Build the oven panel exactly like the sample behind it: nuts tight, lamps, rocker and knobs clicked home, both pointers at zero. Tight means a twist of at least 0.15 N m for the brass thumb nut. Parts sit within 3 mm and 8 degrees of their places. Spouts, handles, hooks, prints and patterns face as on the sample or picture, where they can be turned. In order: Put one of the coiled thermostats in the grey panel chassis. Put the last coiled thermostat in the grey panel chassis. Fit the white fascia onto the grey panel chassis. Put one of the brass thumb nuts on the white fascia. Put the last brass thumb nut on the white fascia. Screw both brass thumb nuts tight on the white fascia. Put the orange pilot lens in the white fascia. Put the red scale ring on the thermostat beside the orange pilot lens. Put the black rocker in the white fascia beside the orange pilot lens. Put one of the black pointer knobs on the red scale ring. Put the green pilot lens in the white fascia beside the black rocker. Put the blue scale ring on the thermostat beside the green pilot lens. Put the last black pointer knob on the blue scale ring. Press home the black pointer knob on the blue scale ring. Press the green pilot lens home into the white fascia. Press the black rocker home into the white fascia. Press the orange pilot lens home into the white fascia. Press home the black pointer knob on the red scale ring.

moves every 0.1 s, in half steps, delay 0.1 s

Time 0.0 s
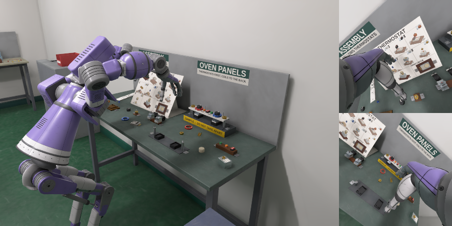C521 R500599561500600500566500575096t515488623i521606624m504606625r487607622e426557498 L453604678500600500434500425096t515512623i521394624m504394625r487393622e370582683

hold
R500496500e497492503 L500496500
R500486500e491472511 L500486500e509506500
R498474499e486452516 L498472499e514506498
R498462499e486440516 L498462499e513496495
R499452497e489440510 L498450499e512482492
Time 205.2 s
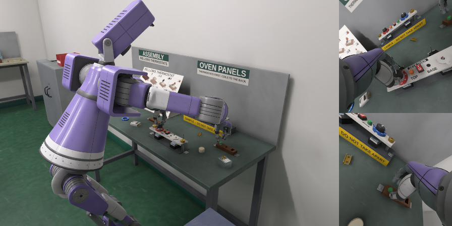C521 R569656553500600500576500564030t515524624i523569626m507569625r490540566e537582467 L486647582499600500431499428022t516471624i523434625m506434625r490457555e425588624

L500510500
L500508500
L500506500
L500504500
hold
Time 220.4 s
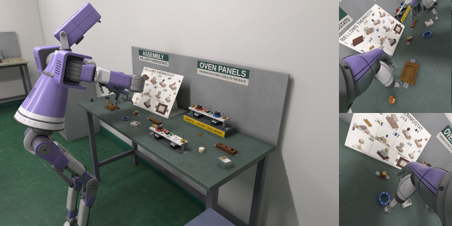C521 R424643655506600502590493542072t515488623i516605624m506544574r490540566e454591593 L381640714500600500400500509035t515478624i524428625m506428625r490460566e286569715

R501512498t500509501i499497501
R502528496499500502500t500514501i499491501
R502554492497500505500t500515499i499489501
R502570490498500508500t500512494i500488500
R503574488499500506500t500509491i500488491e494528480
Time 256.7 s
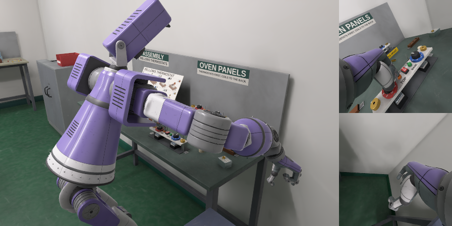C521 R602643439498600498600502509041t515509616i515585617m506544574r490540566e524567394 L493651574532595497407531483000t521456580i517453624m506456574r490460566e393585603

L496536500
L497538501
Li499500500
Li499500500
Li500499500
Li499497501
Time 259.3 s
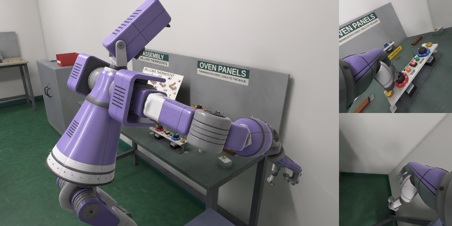C521 R602643439498600498600502509041t515509616i515585617m506544574r490540566e524567394 L486648582532595497407531483000t521456580i517452624m506456574r490460566e383579601

L497538501i500499500
Li500498501
hold
L497536501
L497530501
L497518501
L499496502
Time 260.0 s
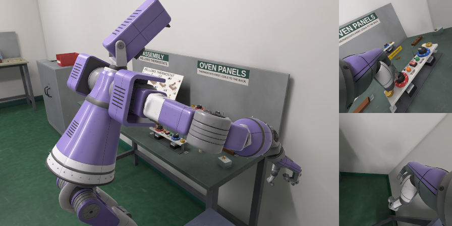C521 R602643439498600498600502509041t515509616i515585617m506544574r490540566e524567394 L486648582533595497407532483000t521456580i517452625m506456574r490460566e383579601

L497472505i500501500
L480450528
L459442550
L451448563
L456456561
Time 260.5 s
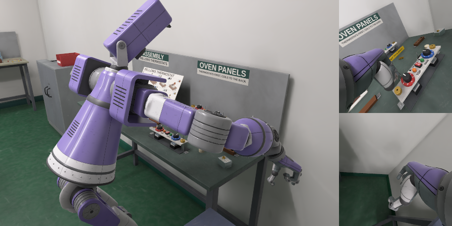C521 R603643439498600498600502509041t515509616i515585617m506544574r490540566e524567394 L482640588530595497406529482000t521456580i517452625m506456574r490460566e376573598

L467466547
L478478529
L488490516
L494496508
hold
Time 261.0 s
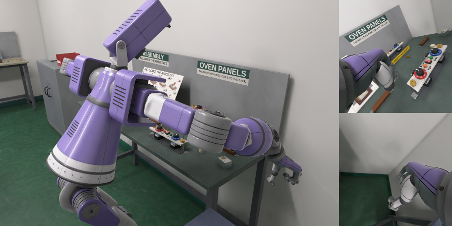C521 R602643439498600498600502509041t515509616i515585617m506544574r490540566e524567394 L474632598531595497406529482000t521456580i517452625m506456574r490460566e367568592

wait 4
L500502500
hold
L498502499
hold
hold
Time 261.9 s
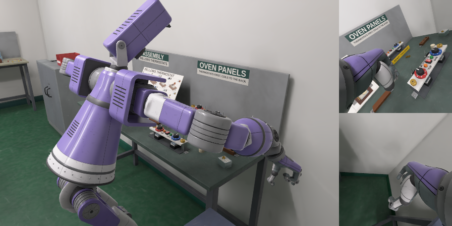C521 R602643439498600498600502509041t515509616i515585617m506544574r490540566e524567394 L474632598530595497406529482000t521456580i517452625m506456574r490460566e367568592

hold
Lt500500508i499491502m500500504r500500501
Lt498509529i499472504m499499520r500502513
Lt496533543i500457503m498478542r499492537
Lt495551534i503453498m498445545r497456553
Lt497546516i504468496m499446530r498439542
Lt498529500i504483496m500462509r499447519
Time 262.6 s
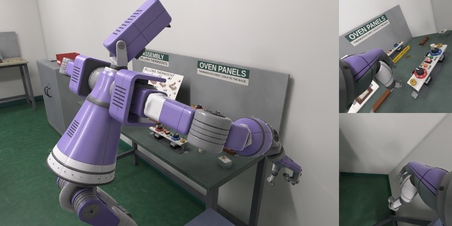C521 R602643439498600498600502509041t515509616i515585617m506544574r490540566e524567394 L474632598530595497406529482043t517482623i517411628m504437616r489452604e367568592

Lt499512498m500481500r500472502
Lr500486498
hold
Lt500501500
hold
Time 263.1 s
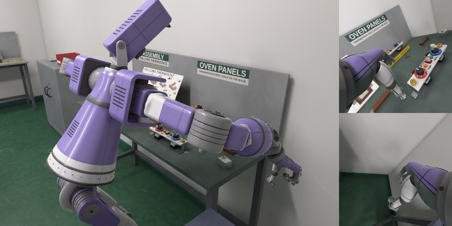C521 R602643439498600498600502509041t515509616i515585617m506544574r490540566e524567394 L474632598530595497406529482096t515512623i521394624m504394626r488394622e367568592

hold
hold
hold
hold
hold
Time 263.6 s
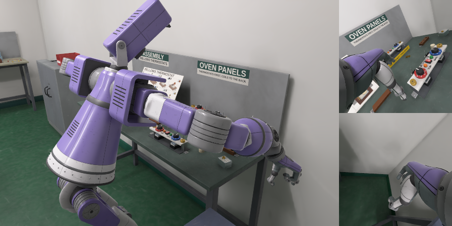C521 R602643439498600498600502509041t515509616i515585617m506544574r490540566e524567394 L474632598530595497406529482096t515512623i521394624m504394625r488393622e367568592

hold
hold
hold
hold
hold
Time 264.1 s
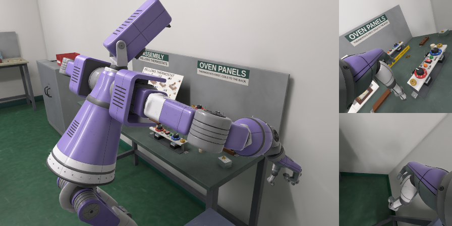C521 R602643439498600498600502509041t515509616i515585617m506544574r490540566e524567394 L474632598530595497406529482096t515512623i521394624m504394625r488393622e367568592

done
